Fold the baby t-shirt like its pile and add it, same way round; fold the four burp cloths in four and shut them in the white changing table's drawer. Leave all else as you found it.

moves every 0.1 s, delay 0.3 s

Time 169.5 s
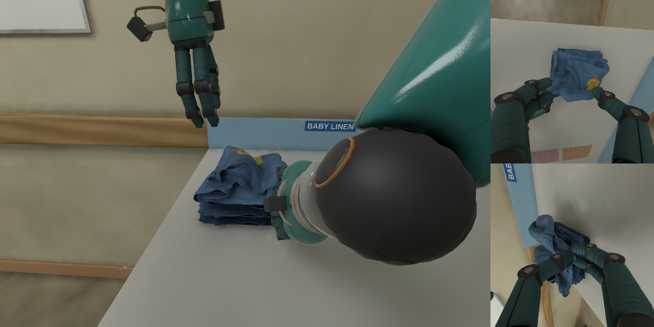C524 R513549323490559580508581441000t500493643i512506644m488507645e560454287 L486514340513598514507485599060t500539645i512462646m488462647e421451284 E500524

R504499492496500499500t500510496i500493498
R501499497498500500500
Ri500493497m500491496
Rt500511495i500492497m500490496
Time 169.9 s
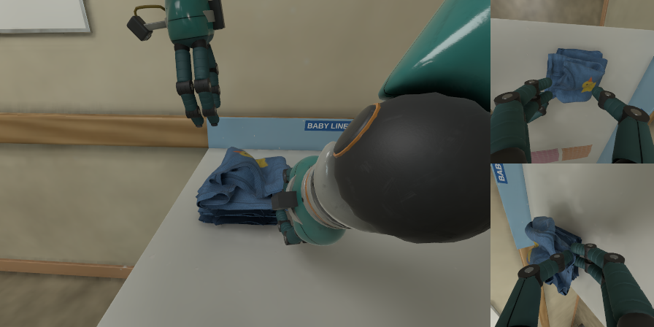C524 R515548319490565575509576435000t500493643i512506644m488507645e565451286 L486514340513598514507485599060t500539645i512462646m488462647e421451284 E500524

hold
hold
Rm500489495
Rt500512494
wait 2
L498507488504501501500t500495500i500505500m500505500
L496514477509502501500i500510500
L495517473511503500500t500495500i500505500m500505500
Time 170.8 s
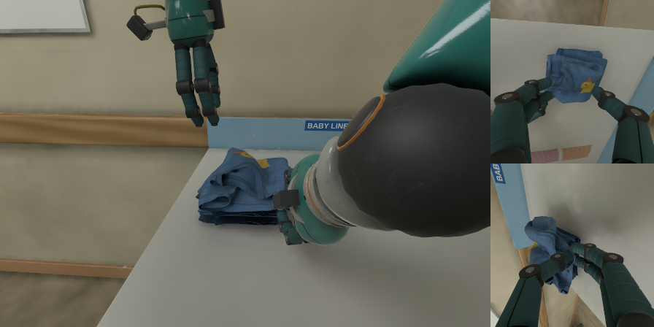C524 R515548319490566574509575434000t500493644i512506645m488507646e566450286 L486514340513598514507485599060t500539645i512462646m488462647e421451284 E500524

L496517475511503500500t500495500i500505500m500505500
L497518477510503500500t500495500i500503500m500505500
L498517480510503500500m500503499
L498516482510503500500t500488497i500510498m500510498
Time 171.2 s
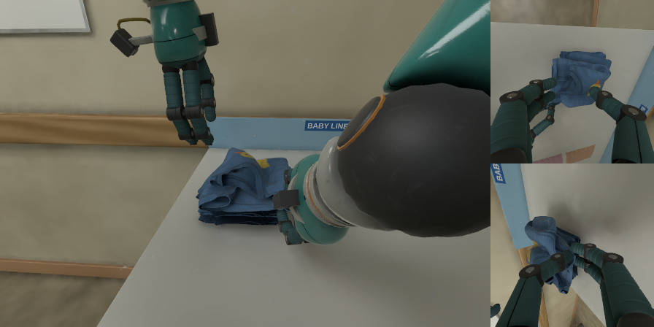C524 R515548319490566574509575434000t500493644i512506645m488507646e566450286 L484520331513596526510472596049t500534646i512469646m488467647e414450282 E500524

L498516484510503500500t500496499i500503499m500504499
L498517486510502500500t500501501i500499501m500500501
L499517488510502500500i500496501m500497501e497509500
L498517491510503500500t500503501
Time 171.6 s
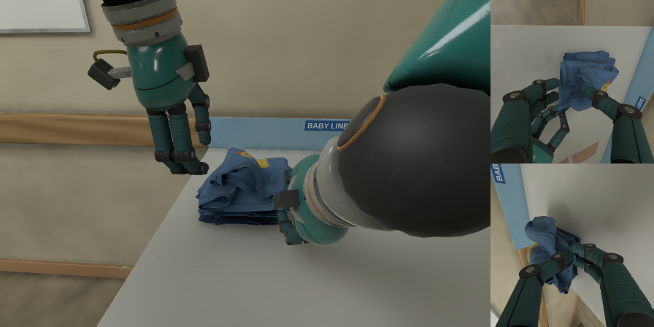C524 R515548319490566574509575434000t500493644i512506645m488507646e566450286 L483527323514590540514458589033t500525644i512475646m488474646e408451279 E500524

L499516493511503500500
L499517494511503501500
L500516496510503500500
L501516500508501499500
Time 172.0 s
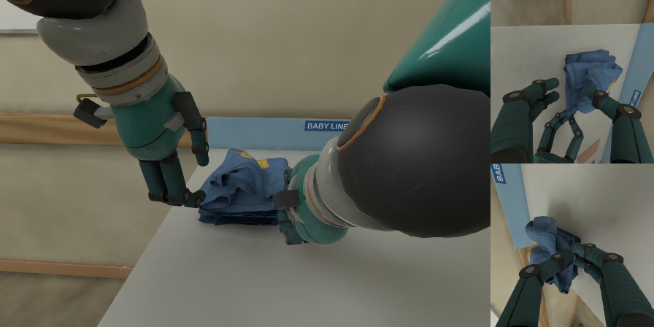C524 R515548319490566574509575434000t500493644i512506645m488507646e565450286 L483534319516583553518444581039t500528646i512472646m488472647e405456279 E500524

L501518502506500499500e503519502
L502519505505500499500e504518502
L502518506505500499500e503519502
L502514507505500498500e502517501
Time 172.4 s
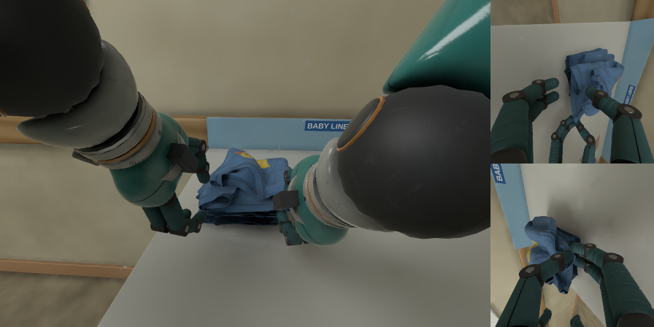C524 R515549319490566574509575434000t500493644i512506645m488507646e565451286 L483542318518575564520434572040t500529646i512472646m488472647e405465280 E500524

L502510507505500498500
L502505508
L502503508501500500500
L503501509
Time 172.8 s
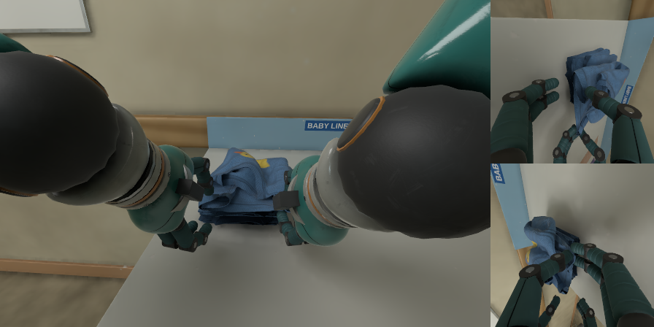C524 R515548319490566574509575434000t500493644i512506645m488507646e565451286 L484548320519570569518428567040t500529646i512472646m488472647e406473280 E500524

L502501510
L502501510
L502500511
L503500512
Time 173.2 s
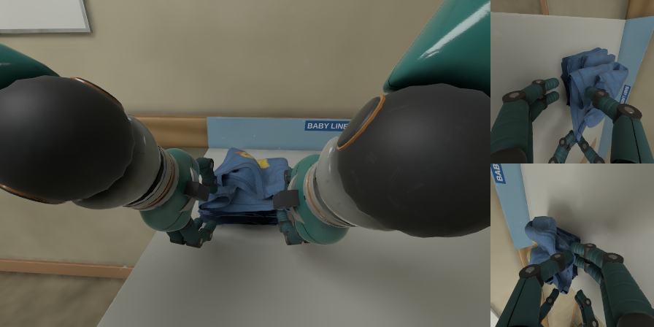C524 R515548319490566574509575434000t500493644i512506645m488507646e565450286 L485549324520568570518427566040t500529646i512472646m488472647e407475281 E500524

L502500511e505497502
L501500506
hold
L500500500
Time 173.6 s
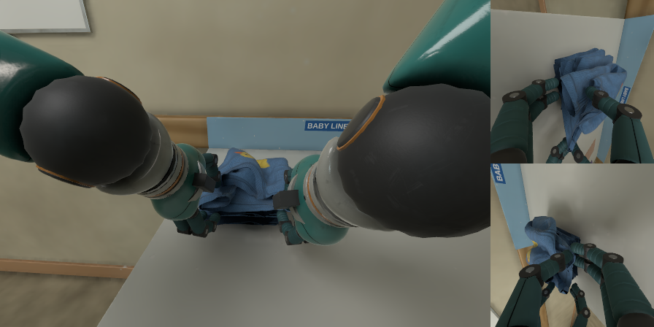C524 R515548319490566574509575434000t500493644i512506645m488507646e565450286 L486550329520568570518427566040t500529646i512472646m488472647e409475281 E500524

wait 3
L500500502t500496499i500502500m500502500
L500499503t500489497i500507498m500508498
L501498502t500482494i500513496m500514496
Lt500480492i500516495m500516495
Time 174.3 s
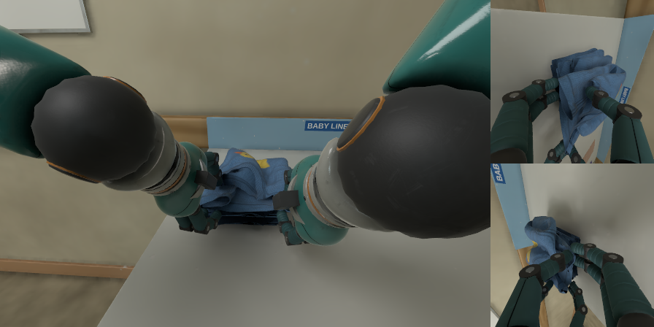C524 R515549319490566574509575434000t500493644i512506645m488507646e565451286 L486550330520568570518427566039t500529646i512472646m488472647e409474282 E500524

L500498500t500485495i500514497m500513497
L500497500t500490497i500510498m500510498
Lt500493499i500508499m500508499
L500499500t500494499m500507499
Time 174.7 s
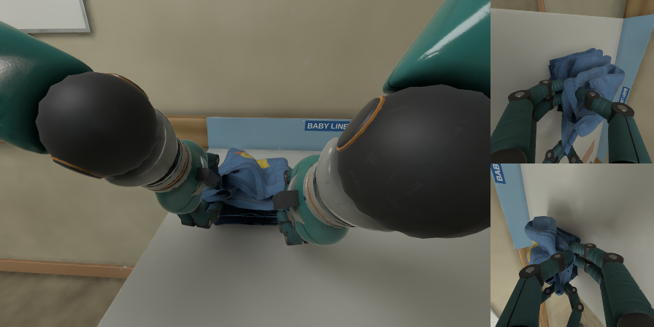C524 R515548319490566574509575434000t500493644i512506645m488507646e565451286 L486549331520568570518427566006t500509639i512486643m488487643e410474282 E500524

Li500506499m500506499
Lt500495499
Lt500493498i500506499m500507498
Lt500492497i500507498
L500500501t500490496i500509497m500510497
Lt500487494i500511496m500512495
